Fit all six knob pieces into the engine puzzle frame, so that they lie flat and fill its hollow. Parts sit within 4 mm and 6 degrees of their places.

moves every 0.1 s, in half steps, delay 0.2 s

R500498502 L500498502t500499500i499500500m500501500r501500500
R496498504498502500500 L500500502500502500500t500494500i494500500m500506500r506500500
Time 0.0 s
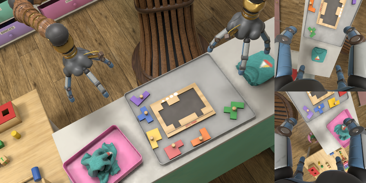C559 R405777424517598487426504433195t500390679i609500679m500609679r391500679e330734513 L558767439488599490401489508195t500610679i610500679m500390679r390500679e639726516

R488498505 L502504500500506500500t500488500i488500500m500512500r512500500
R463498511492508501500 L502514496498514502500t500489500i488500500m500512500r512500500
R434498518484516505500 L501526490496526502500t500491500i489500500m500511500r511500500
R408498524477522512500e460502589 L501536486494538501500t500494500i489500500m500511500r511500500
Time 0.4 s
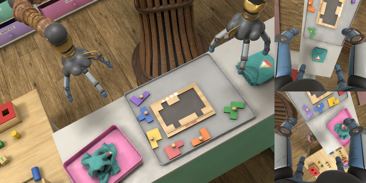C559 R402777424517597485425503434195t500390679i609500679m500609679r391500679e329734514 L558768439488599490401489512182t500601679i601500679m500399679r399500679e639727515

R391500529474526520500e466492593 L502544482492546501500t500495500i489500500m500511500r511500500
R395500527478526524500e477484578 L504548480492550501500t500495500i489500500m500511500r511500500
R408498522486524527500e489470555 L504550478492550501500t500493500i489500500m500511500r511500500
R435498514492518523500 L504550478492548503500t500492500i489500500m500511500r511500500
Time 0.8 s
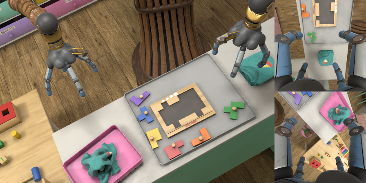C559 R380777429502594467415484450195t500390679i609500679m500609679r391500679e321735533 L558777435483598490410489542160t500592679i587500679m500413679r413500679e640736514

R465498509497510516500 L506550478490548503500t500491500i488500500m500512500r512500500
R486498505501506508500 L506548480488548503500t500491500i488500500m500512500r512500500e498544496
L504546480488548503500t500491500i488500500m500512500r512500500
R502498502500500502500 L504546480488548503500t500491500i488500500m500512500r512500500
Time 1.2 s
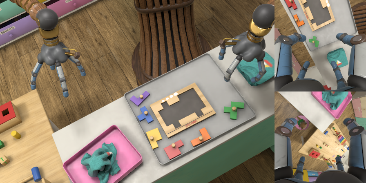C559 R367777431485591462413469461195t500390679i609500679m500609679r391500679e319730542 L559788430478597491433491574136t500582679i574500679m500426679r426500679e640748512

R502498502 L502548480488548503500t500491500i488500500m500512500r512500500
L502550480486548503500t500490500i488500500m500512500r512500500e492542495
L502548480484548503500t500488500i488500500m500512500r512500500
L504546480484546503500t500488500i487500500m500513500r513500500
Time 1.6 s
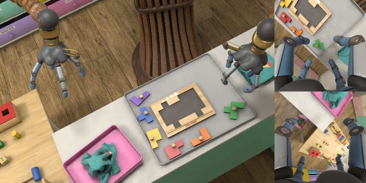C559 R367777431483591463413468461195t500390679i609500679m500609679r391500679e320729542 L559799425472596492466498594111t500571679i560500679m500440679r440500679e639759511

L504548480484546503500t500488500i487500500m500513500r513500500
L504548480484546503500t500487500i487500500m500513500r513500500e488538495
L502548480484546503500t500487500i487500500m500513500r513500500e488534495
L504548480482546502500t500487500i487500500m500513500r513500500e488534495
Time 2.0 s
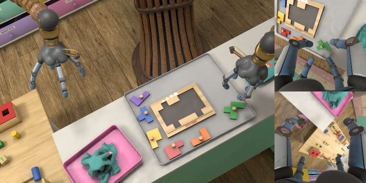C559 R367777431483591463413468461195t500390679i609500679m500609679r391500679e320729542 L559810420467594492502509600081t500556679i545500679m500455679r455500679e637768511

L504548480482546502500t500487500i487500500m500513500r513500500e486536495
L504544480482544502500t500487499i494500499m500506499r506500499e486532495
L501538484484538503500t500487499i493500499m500507499r507500499e486528495
L501528490488526503500t500488500e490518495
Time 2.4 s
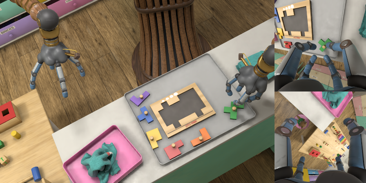C559 R367777431483591463413468461195t500390679i609500679m500609679r391500679e320729542 L559821415462592493537522590049t500539679i530500680m500470680r470500680e635776510

L503514494492514501500t500497498i490500496m500510496r510500496e494508495
L502504498496506500500t500499500i498500500m500502500r502500500
Lt500499500i499500500m500501500r501500500
Lt500490497i491500496m500509496r509500496
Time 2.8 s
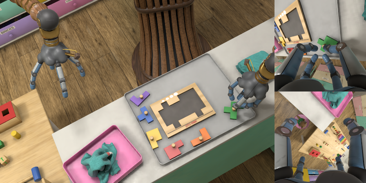C559 R367777431483591463413468461195t500390679i609500679m500609679r391500679e320729542 L560826412459591493552529581031t500528678i522500677m500478677r478500677e633780510

Lt500499500i502500501m500498501r498500501
Lt500499500i499500500m500501500r501500500
Lt500496498i493500497m500507497r507500497
Lt500500502i504500502m500496502r496500502
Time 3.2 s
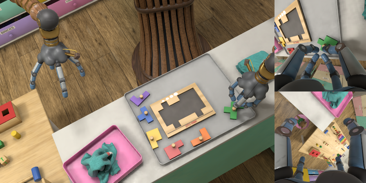C559 R367777431483591463413468461195t500390679i609500679m500609679r391500679e320729542 L560826412459591493552529580024t500524677i520500677m500480677r480500677e633780510

R502496504 L502498504t500501502i505500502m500495502r495500502
hold
L502498504
hold
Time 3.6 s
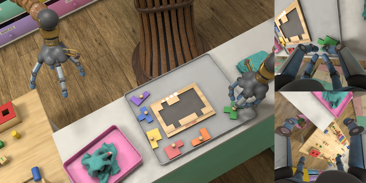C559 R367777431483591463413468461195t500390679i609500679m500609679r391500679e320729542 L560826412459591493552529580027t500524679i523500678m500477678r477500678e633780510

hold
L498504500
L494514495
L492530495
R502498502 L492544495
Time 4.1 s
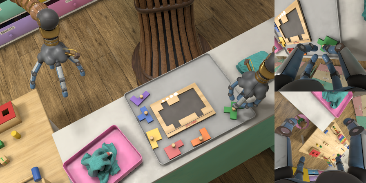C559 R367777431483591463413468461195t500390679i609500679m500609679r391500679e320729542 L560827412459591493552529580029t500524679i524500679m500476679r476500679e633780510

L496550498
L500548500
L502534502e496512502
L502518502
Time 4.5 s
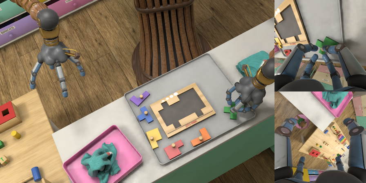C559 R367777431483591463413468461195t500390679i609500679m500609679r391500679e320729542 L558836411459591493552529580029t500524679i524500679m500476679r476500679e631785509

L502506502
hold
Lt500502500
hold
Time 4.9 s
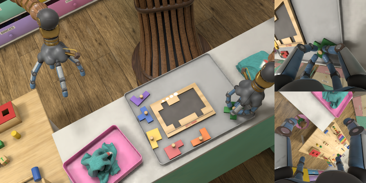C559 R367777431483591463413468461195t500390679i609500679m500609679r391500679e320729542 L558841411459591493552529580028t500523678i524500679m500476679r476500679e631787510

Lt500499501i498500500m500502500r502500500
Lt500498501i496500500m500504500r504500500
Lt500497501i495500500m500505500r505500500
Lt500502501i495500500m500505500r505500500
Li495500500m500505500r505500500
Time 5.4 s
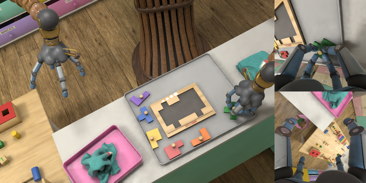C559 R367777431483591463413468461195t500390679i609500679m500609679r391500679e320729542 L558841411460591493552529581023t500521678i522500679m500478679r478500679e631787510

Li495500500m500505500r505500500
Lt500502501i495500500m500505500r505500500
Li500500499m500505500r505500500
Lm500506500r500500499
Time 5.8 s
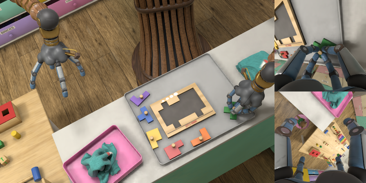C559 R367777431483591463413468461195t500390679i609500679m500609679r391500679e320729542 L558841411460591493552529580018t500521678i518500680m500483679r483500679e631787510

Lt500496498i490500495m500508495r509500495
Lt500491495i481500490m500516489r517500489
Lt500486493i475500486m500521485r523500486
L502496502t500492496i483500491m500514491r516500491
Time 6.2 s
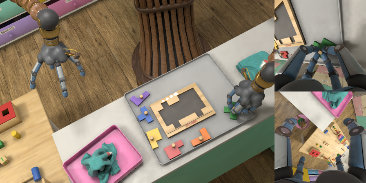C559 R367777431483591463413468461195t500390679i609500679m500609679r391500679e320729542 L558841411459591493552529580014t500520678i517500679m500487679r484500679e631787510

L502484502m500513492
L502468502
L498440502500498500500m500512493
L492420501500494500500
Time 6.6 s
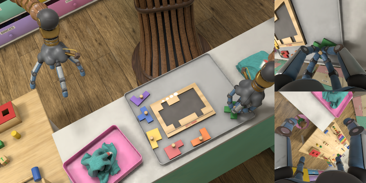C559 R367777431483591463413468461195t500390679i609500679m500609679r391500679e320729542 L558839411459591493552529580012t500519677i516500679m500487678r485500678e631786510

L476430502500478500500e505468490
L458458502500462500500e503482494
L444480501500450500500t500491495i480501489m501514492r518499490e493504493
L434494500500442502500t500489494i478501487m501516490r520499488e479524486
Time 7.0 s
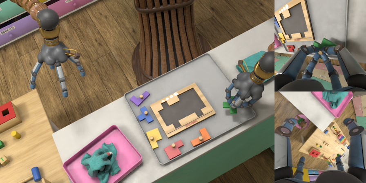C559 R367777431483591463413468461195t500390679i609500679m500609679r391500679e320729542 L554825411461591488541529586012t500519677i516500679m500487678r485500678e632780509

L430500498500438502500t500488493i476501486m501518489r522499487
L428498498500438502500
L428498500500438500500m500518489
L426500500500436500500
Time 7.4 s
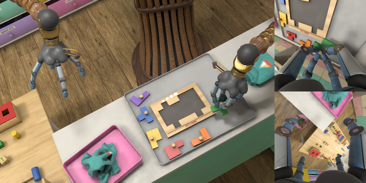C559 R367777431483591463413468461195t500390679i609500679m500609679r391500679e320729542 L540824409470591472500529596012t500519677i516500679m500487678r486500678e629783506

L426498498498436500500e439500443
L424498497498434500500e425498435
L422498497500432500500e410498430
L418500497500430500500e392498426
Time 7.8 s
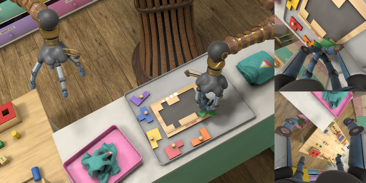C559 R367777431483591463413468461195t500390679i609500679m500609679r391500679e320729542 L524824408487591461455529584012t500519677i516500679m500487678r485500678e618784495

L414498495498426500500i476501484m500517489r522500486e374498427
L412498492498424498500e359496432
L412500492500424498500e351488439
L418502493500430500500e362480452
